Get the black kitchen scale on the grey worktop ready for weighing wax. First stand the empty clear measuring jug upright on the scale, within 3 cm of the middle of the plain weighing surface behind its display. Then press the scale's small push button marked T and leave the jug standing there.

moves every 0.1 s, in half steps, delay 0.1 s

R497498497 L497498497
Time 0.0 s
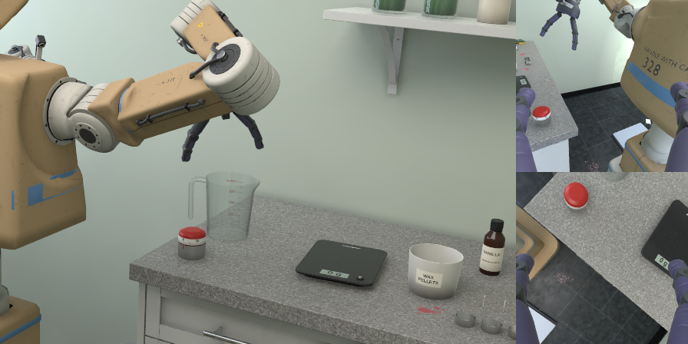C515 R489590619506590543596482524126t500426646i500574647e497541538 L390575686558507419420486442126t500575646i500426647e301559704

R497494497 L497494497
R498484499e496482499 L496486499e502492501
R498472499e496466499 L496474499e502480501
R497462497e496456499 L497462497e502468501
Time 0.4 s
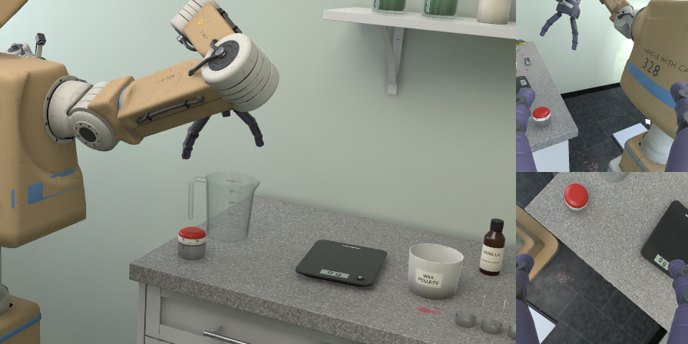C515 R490587619506590543596482524126t500426646i500574647e496538538 L390573686558507419420486442126t500575646i500426647e301556704

R497454497e494450498 L497454497e502462501
R497444497e490442497 L499444497e500460500
R498444499e492442498 L499444497e500460500
R496452499e496450501 L497452497e502460501
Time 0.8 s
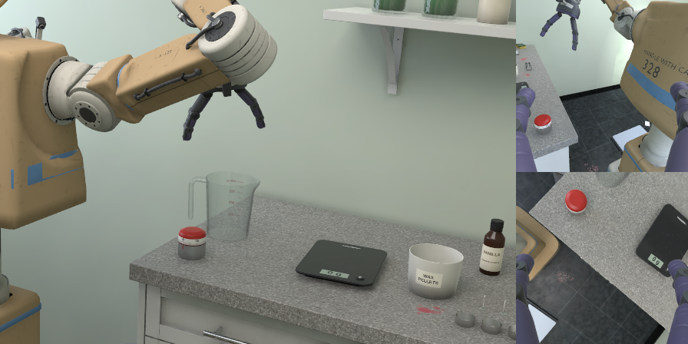C515 R489576619506590543596482524126t500426646i500574647e494526537 L390562686558507419420486442126t500575646i500426647e301547704

R496460499e500458500 L496460499e504464501
R499460497e498456499 L496460499e502466501
R499460497e500458500 L497462497e502466501
R497456497e499456502 L497458497e502464501
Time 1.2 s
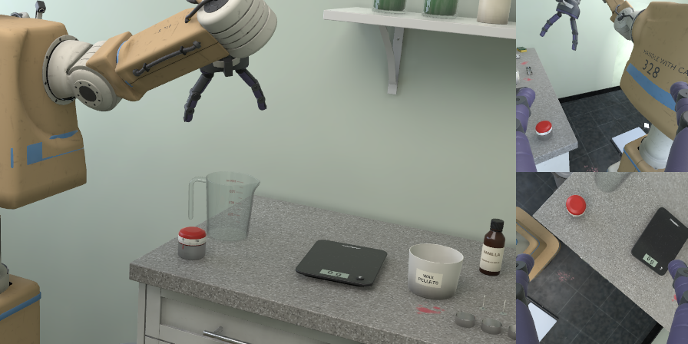C515 R490568619506590543596482524126t500426646i500574647e494517537 L390553686558507419420486442126t500575646i500426647e300539704

R497454497e497454501 L497456497e502462501
R497458497e499456502 L497458497e502464501
R496460499e499456502 L497458497e504464501
R498458499e499456502 L498458499e504464501
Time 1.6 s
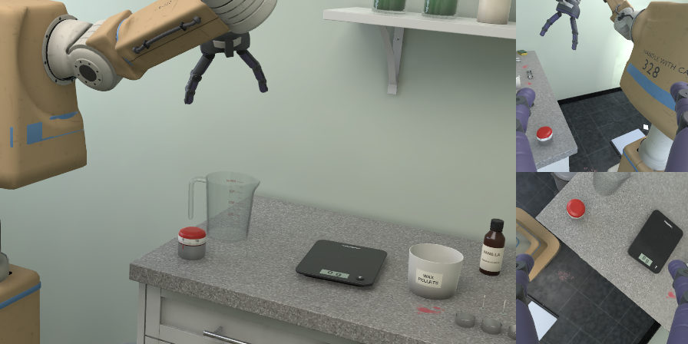C515 R489559619506590543596482524126t500426646i500574647e493508536 L390545685558507419420486442126t500575646i500426647e300530704

R499456497e499454502 L498456499e502464501
R497454497e497454501 L497456497e502462501
R497458497e497454501 L497458497e502462501
R496460499e499456502 L497460497e502464501
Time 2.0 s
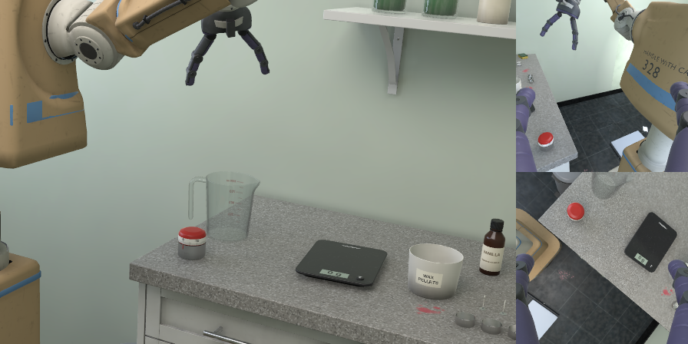C515 R490550619506590543596482524126t500426646i500574647e493499536 L390536686558507419420486442126t500575646i500426647e300521704

R496462499e501458503 L497462497e504464501
R497472497e503466503 L496472499e504470501
R497484497 L496486499e504486501
L497494497
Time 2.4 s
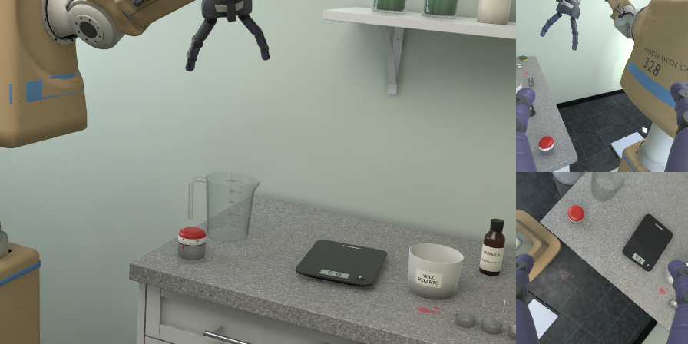C515 R489545619506590543596482524126t500426646i500574647e493492536 L390530686558507419420486442126t500575646i500426647e301514704

hold
hold
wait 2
Rt500494497i500506497
Rt500485491i500516492
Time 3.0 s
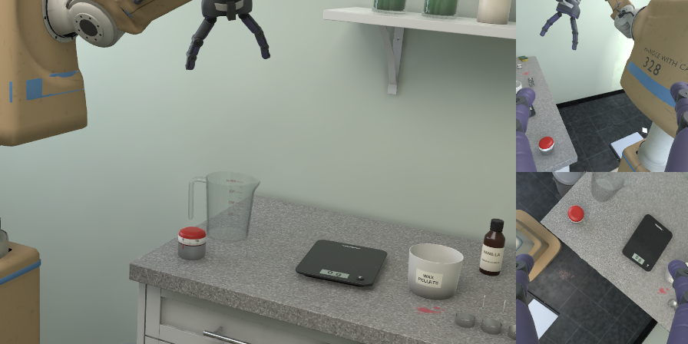C515 R489545619506590543596482524126t500425646i500574646e493492536 L390530686558507419420486442126t500575646i500426647e301514704

Rt500478485i500524486
Rt500478483i500523484
Rt500486488
hold
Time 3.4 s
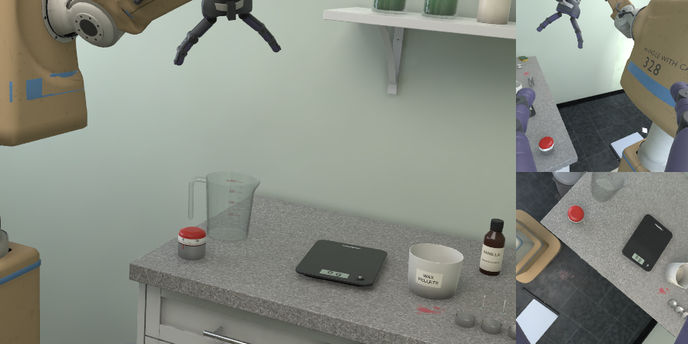C515 R489545619506590543596482524126t500400628i500599631e493492536 L390530686558507419420486442126t500575646i500426647e301514704

hold
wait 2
R499498502502500501500
R500500513507502504500
R501502525512506510500
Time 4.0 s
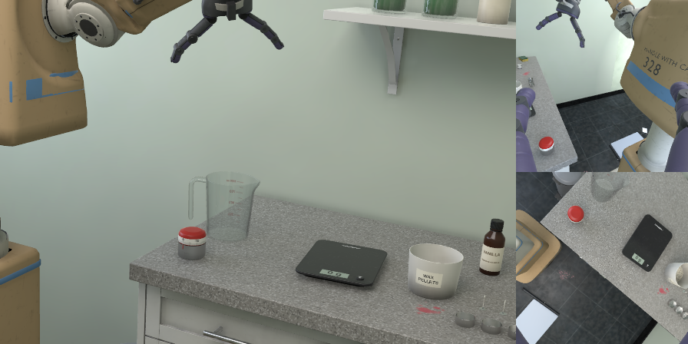C515 R490545621505589545596483523126t500398626i500600630e494494536 L390530686558507419420486442126t500575646i500426647e301514704

R502502540516508515500
R506504554521512521500e528538517
R511508566528516525500e531556520
R512512575530520530500
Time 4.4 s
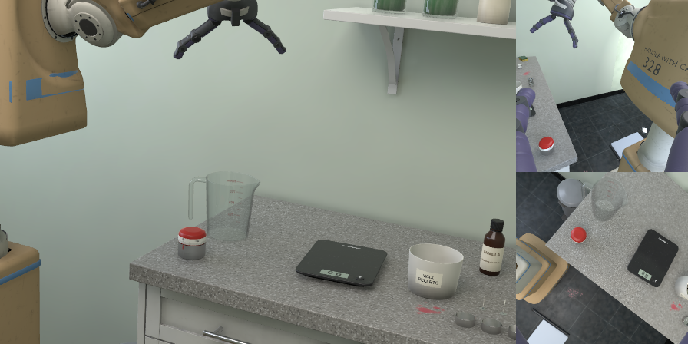C515 R491546630498583555599493515126t500398626i500600630e500502540 L390530686558507419420486442126t500575646i500426647e301514704

R513516586531526535500
R516524595531532541500
R519536602529536547500e528604551
R517550606526540550500e523612560
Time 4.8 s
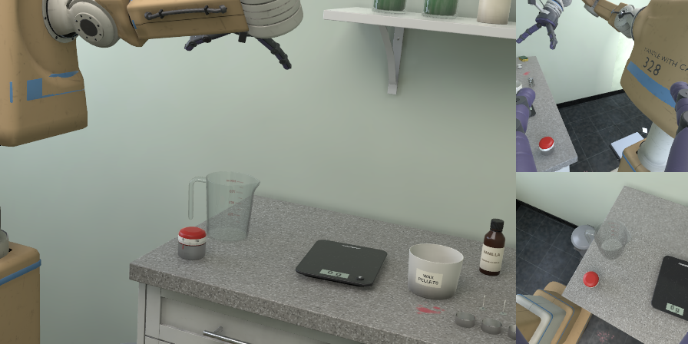C515 R495551650489568573598520496126t500398626i500600630e507521548 L391530686558507419420486442126t500575646i500426647e301514704

R512566609521546553500e513614567
R504584608516548557500e499620577
R489602603507550557500e485620581
R469624599500552554500e470620589
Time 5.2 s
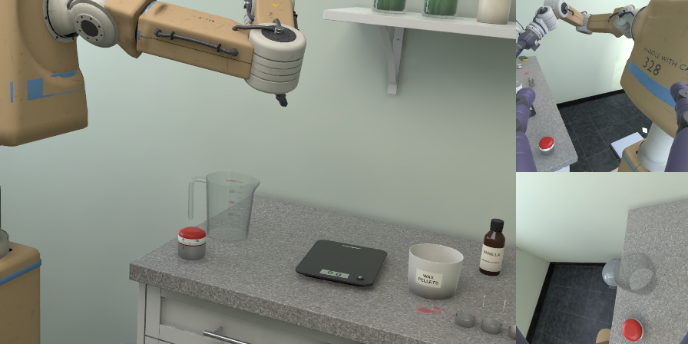C515 R498567673490553584576558472126t500398626i500600630e508545564 L391530686558507419420486442126t500575646i500426647e300514704

R451642590491552550500e456614593
R456654568478552531500
R466660542465552506500
R474640515459546485500
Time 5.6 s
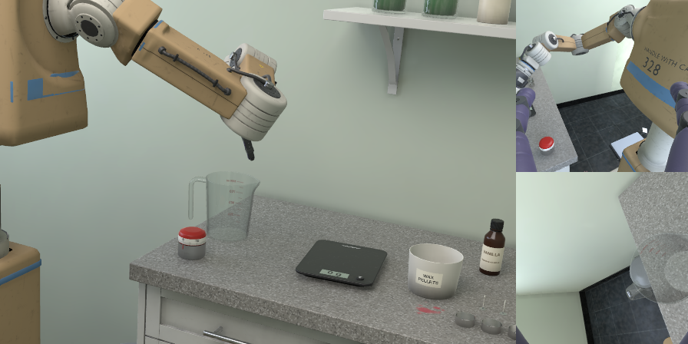C515 R491599691505562579540571442126t500398626i500600630e497566583 L390530686558507419420486442126t500575646i500426647e300514704

R470620497456538474500
R464594487456532465500
R462564482460526460500
R462532482467520458500
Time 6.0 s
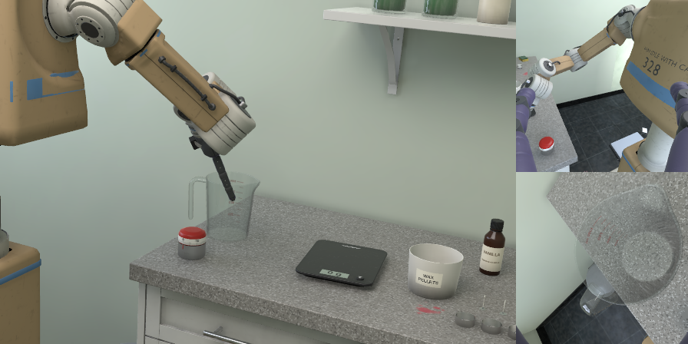C515 R485625689540578548532537413126t500398626i500600630e484573600 L390530686558507419420486442126t500575646i500426647e300514704

R463510484472516456500
R467490485478512456500
R470476489482508457500
R475466492487506462500
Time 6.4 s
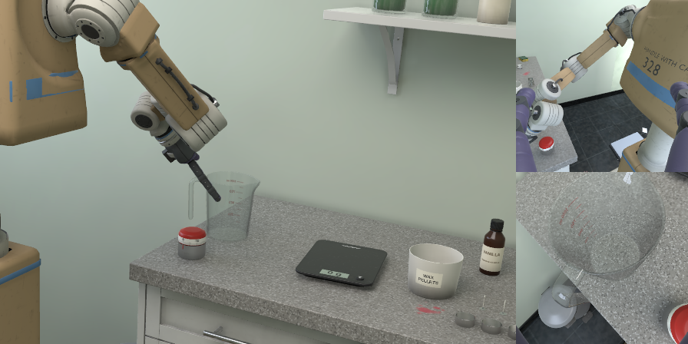C515 R479625686564570532531514406126t500398626i500600630e472574613 L390530686558507419420486442126t500575646i500426647e300514704

R477466493491506468500
R483468495496504474500
R487476496497502482500
R493484496497500489500
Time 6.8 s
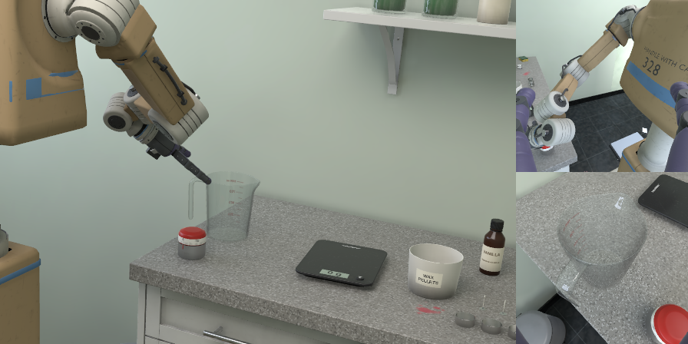C515 R475618685579556526530502405126t500398626i500600630e465574619 L390530686558507419420486442126t500575646i500426647e300514704

hold
R501496498
hold
hold
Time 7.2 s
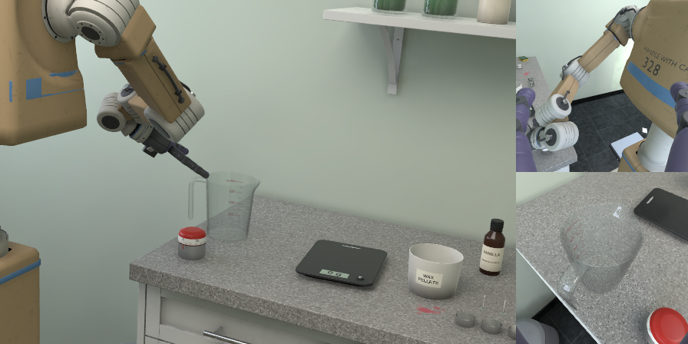C515 R474617686581553525530500405126t500398626i500600630e464573620 L390530686558507419420486442126t500575646i500426647e300514704

hold
hold
R502496494
R502494492
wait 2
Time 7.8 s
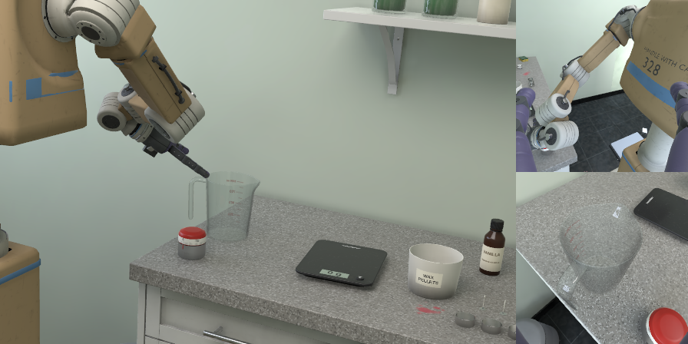C515 R474617685581553525530500405126t500398626i500600630e465574619 L390530686558507419420486442126t500575646i500426647e300514704

R509504499t500503502i500497502
R520512502499502504500t500512510i500487508
R537524507498502508500t500512510i500487509
R549534511499500510500t500512510i500488508
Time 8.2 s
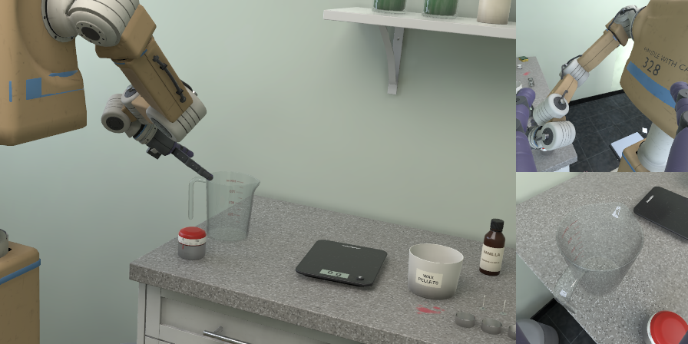C515 R478620686580555524529499404126t500407634i500591636e466572620 L390530686558507419420486442126t500575646i500426647e300514704

R553538512499500510500t500504503i500498501
R551536510499500510500t500507504i500494503
R537528507498500508500t500505504i500494504
R528522504t500510506i500495503
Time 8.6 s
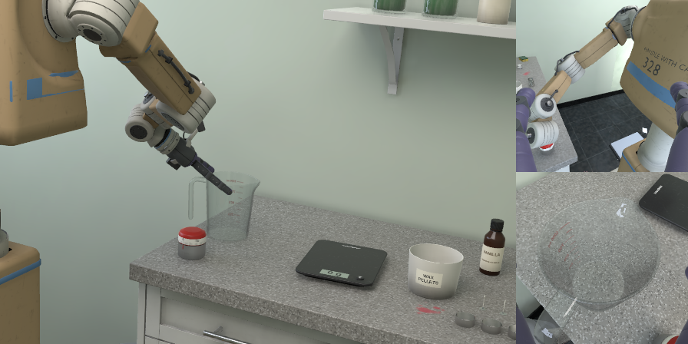C515 R488629689576561523528500404126t500415640i500584640e470568621 L390530686558507419420486442126t500575646i500426647e300514704

R518516503t500503503i500496503
R513512500501498503500t500504502i500495503
R507506498t500502502
R503500497t500502501i500496502
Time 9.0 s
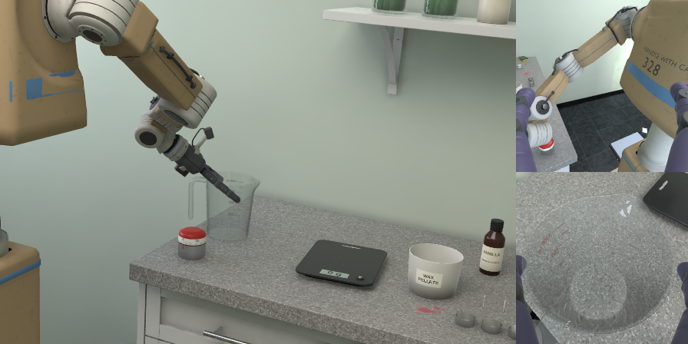C515 R491632690575561523529500404126t500421644i500579644e470567622 L390530686558507419420486442126t500575646i500426647e300514704

Rt500508503i500488505
Rt500501500i500497501
Rt500505502i500492503
Rt500511504i500484505
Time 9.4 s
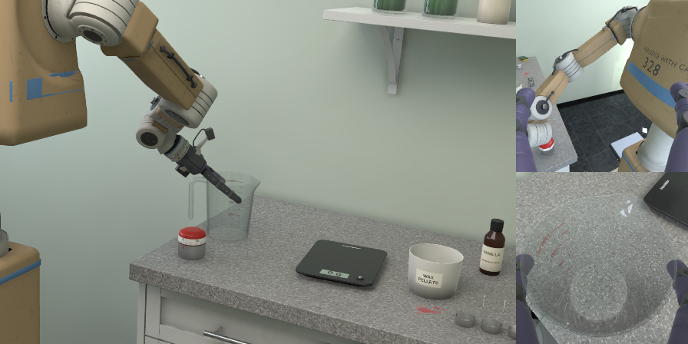C515 R491632690575561523529500404126t500425645i500572647e470567622 L390530686558507419420486442126t500575646i500426647e300514704

Rt500504501i500495500
Rt500503499
Rt500497499i500504499
Rt500507502i500491502
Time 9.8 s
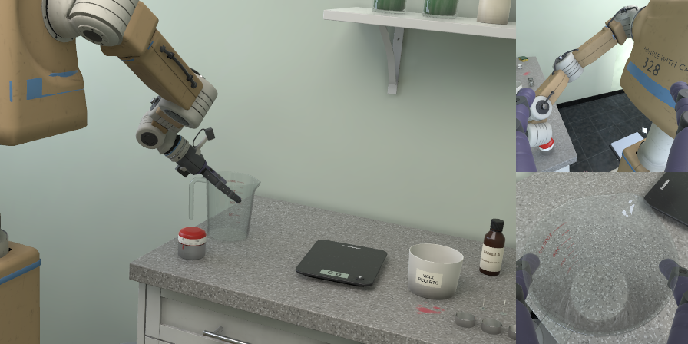C515 R491632690575562523529500404119t500431647i500566647e470567622 L390530686558507419420486442126t500575646i500426647e300514704

Rt500514503i500480503
Rt500503499i500499499
Rt500500499i500501500
Rt500505501i500491502
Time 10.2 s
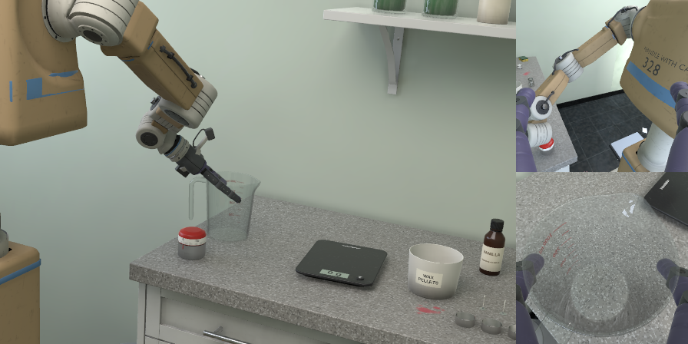C515 R491632690575562523529500404113t500434647i500564648e470567622 L390530686558507419420486442126t500575646i500426647e300514704

Rt500512502i500481503
Ri500480503
Rt500514501i500479501
hold
hold
Rt500513502i500480502
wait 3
R499494496
hold
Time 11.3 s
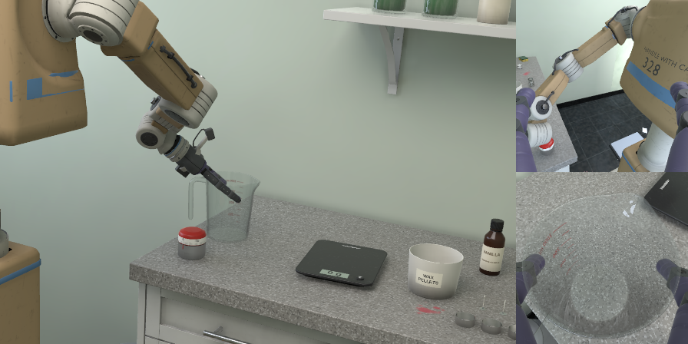C515 R491632690575562523529500404109t500436647i500562648e470567622 L390530686558507419420486442126t500575646i500426647e300514704

hold
hold
R499486496
R501470496
R511448491
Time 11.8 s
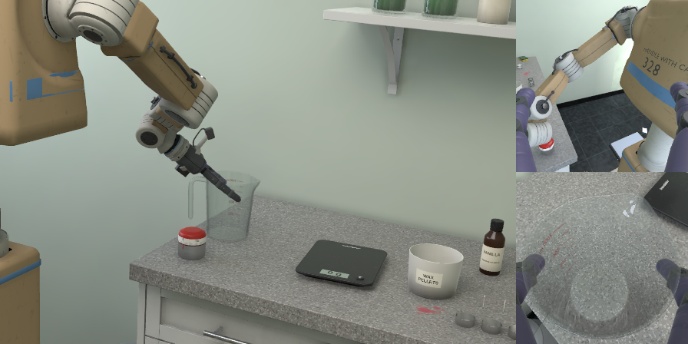C515 R492629690575562523529500404109t500436647i500562648e471567622 L390530686558507419420486442126t500575646i500426647e300514704

R524434484
R551442470500496500500
R576462457500492500500
R591480451501490498500
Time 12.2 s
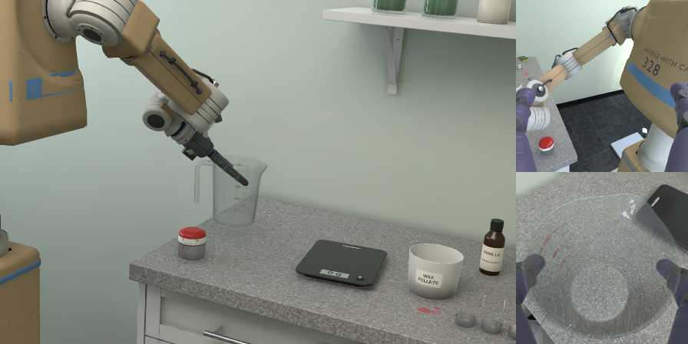C515 R499619686574562525532501405109t500436647i500562648e482567612 L390530686558507419420486442126t500575646i500426647e300514704

R593492451501490498500
R593496449498490499500
R591496449498490499500
R591496449500490500500
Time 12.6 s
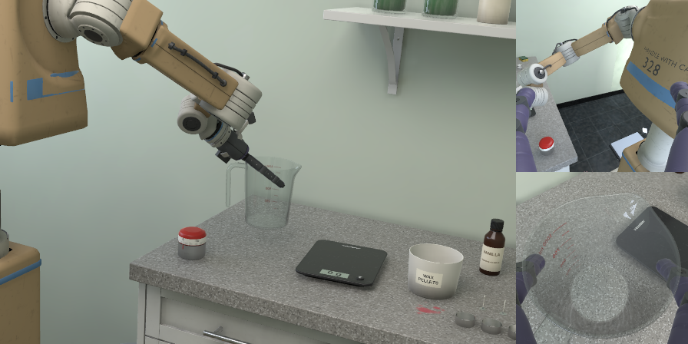C515 R519618676573561531539500408109t500436647i500562648e497557600 L390530686558507419420486442126t500575646i500426647e300514704

R591496449500490500500
R591494449499488502500
R591496451499488502500
R591498451500488500500
